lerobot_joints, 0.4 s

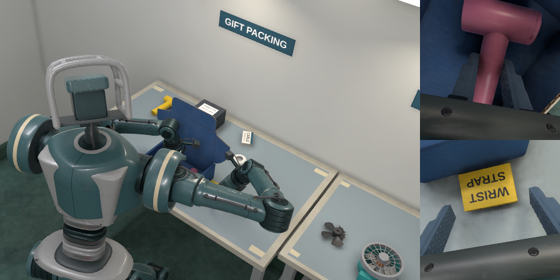R joints 78 95 -101 120 112 -47 -60, 345 -320 36, 21 54 -82, 93 -36 0, 90. L joints 66 -5 -79 87 65 -89 -1, 362 -155 34, 0 -20 -98, -100 -3 0, 27. Torso joints 338. Base. Camera -875 -527 1312, 74 16 -65, 28 -96 9
{"right_j1.pos": 78.4, "right_j2.pos": 95.2, "right_j3.pos": -100.8, "right_j4.pos": 119.8, "right_j5.pos": 111.5, "right_j6.pos": -47.3, "right_j7.pos": -59.6, "right_grip.pos": 82, "left_j1.pos": 65.9, "left_j2.pos": -5.0, "left_j3.pos": -79.4, "left_j4.pos": 87.5, "left_j5.pos": 65.2, "left_j6.pos": -88.9, "left_j7.pos": -0.6, "left_grip.pos": 25, "t1.pos": 337.8, "forward.pos": 0.0, "left.pos": 0.0, "turn_left.pos": 0.0}

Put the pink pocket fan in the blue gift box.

{"right_j1.pos": 76.3, "right_j2.pos": 91.4, "right_j3.pos": -102.2, "right_j4.pos": 119.7, "right_j5.pos": 108.5, "right_j6.pos": -42.9, "right_j7.pos": -56.6, "right_grip.pos": 82, "left_j1.pos": 65.1, "left_j2.pos": -4.8, "left_j3.pos": -80.1, "left_j4.pos": 87.0, "left_j5.pos": 64.5, "left_j6.pos": -88.0, "left_j7.pos": -0.9, "left_grip.pos": 18, "t1.pos": 337.8, "forward.pos": -0.2, "left.pos": -0.1, "turn_left.pos": 0.0}
